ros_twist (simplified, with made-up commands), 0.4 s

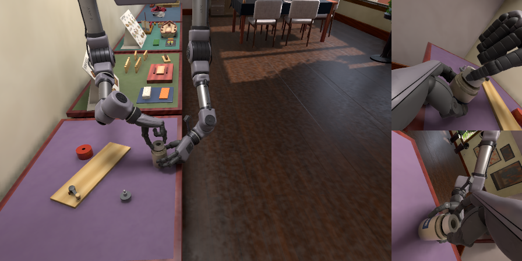R 374 -35 108, 33 16 -93, -26 96 7, 25, tips 14 17 124, 22 69 126, 5 45 63, -12 42 56, -28 40 51. L 374 -33 40, -16 -91 -37, -98 18 0, 56, tips 15 -12 124, 24 -83 125, 5 -84 125, -12 -42 56, -28 -40 51. Base. Camera 1152 -79 706, -79 20 -58, 24 97 -1

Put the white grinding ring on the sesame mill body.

right_twist: {linear: {x: 0.000, y: 0.000, z: -0.021}, angular: {x: 0.00, y: 0.00, z: 0.00}}
right_gripper: {position: 0.010}
right_thumb: {thumb_x: 0.000, thumb_y: 0.000, thumb_z: 0.000}
right_index: {index_x: 0.000, index_y: 0.000, index_z: 0.000}
right_middle: {middle_x: 0.000, middle_y: 0.000, middle_z: 0.000}
right_ring: {ring_x: 0.000, ring_y: 0.002, ring_z: 0.000}
right_little: {little_x: -0.001, little_y: 0.003, little_z: -0.002}
left_twist: {linear: {x: 0.000, y: 0.000, z: 0.000}, angular: {x: 0.00, y: 0.00, z: 0.00}}
left_gripper: {position: 0.042}
left_thumb: {thumb_x: 0.000, thumb_y: 0.000, thumb_z: 0.000}
left_index: {index_x: 0.000, index_y: 0.000, index_z: 0.000}
left_middle: {middle_x: 0.000, middle_y: 0.000, middle_z: 0.000}
left_ring: {ring_x: 0.000, ring_y: 0.000, ring_z: 0.000}
left_little: {little_x: 0.000, little_y: 0.000, little_z: 0.000}
cmd_vel: {linear: {x: 0.000, y: 0.000}, angular: {z: 0.000}}
